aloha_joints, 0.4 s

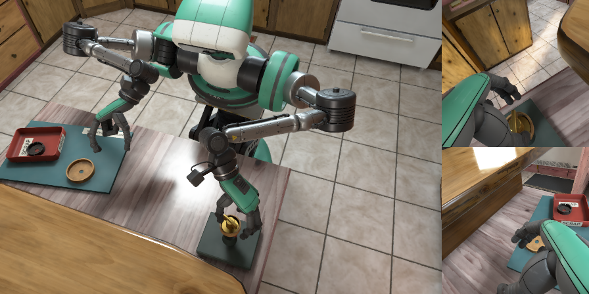R joints 139 46 -91 122 -112 101 -29, 557 -126 163, 60 32 -74, 41 -91 -6, 67, tips 15 6 124, 24 88 125, 6 87 125, -10 40 66, -21 39 60. L joints -34 139 70 92 80 -105 133, 621 260 139, 33 -8 -94, -8 -100 5, 50, tips 14 -14 124, 24 -79 126, 6 -79 125, -10 -40 66, -22 -39 59. Torso joints 112. Base. Camera 927 373 887, -54 -25 -80, -41 91 -1
[-0.591, 2.425, 1.220, 1.599, 1.397, -1.827, 2.315, 0.52, 0.014, -0.014, 0.124, 0.024, -0.079, 0.126, 0.006, -0.079, 0.125, -0.010, -0.040, 0.066, -0.022, -0.039, 0.059, 2.419, 0.798, -1.586, 2.129, -1.963, 1.769, -0.508, 0.70, 0.015, 0.006, 0.124, 0.024, 0.088, 0.125, 0.006, 0.087, 0.125, -0.010, 0.040, 0.066, -0.021, 0.039, 0.060, 0.112, 0.000, 0.000, 0.000]

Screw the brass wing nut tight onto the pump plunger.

[-0.618, 2.467, 1.240, 1.595, 1.409, -1.935, 2.618, 0.52, 0.014, -0.015, 0.124, 0.024, -0.079, 0.126, 0.006, -0.079, 0.125, -0.010, -0.040, 0.065, -0.021, -0.039, 0.058, 2.416, 0.799, -1.588, 2.131, -1.965, 1.767, -0.507, 0.69, 0.015, 0.006, 0.124, 0.024, 0.088, 0.125, 0.006, 0.087, 0.125, -0.010, 0.040, 0.066, -0.021, 0.039, 0.060, 0.113, 0.000, 0.000, 0.000]
